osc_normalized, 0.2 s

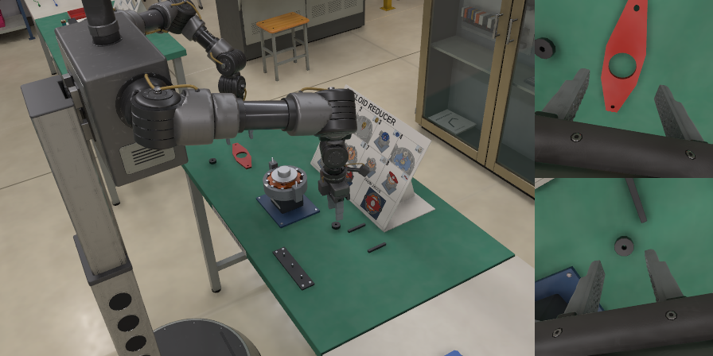R 530 -170 68, 0 0 -100, -17 -98 0, 47. L 457 348 77, 0 0 -100, 99 -13 0, 74. Base. Camera -126 -1241 1116, 32 75 -59, 89 -45 -9

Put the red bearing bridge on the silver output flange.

[0.000, 0.000, 0.000, 0.000, 0.000, 0.000, 0.15, -0.004, -0.002, -0.103, 0.000, 0.000, 0.000, -0.34, 0.000, 0.000, 0.000]
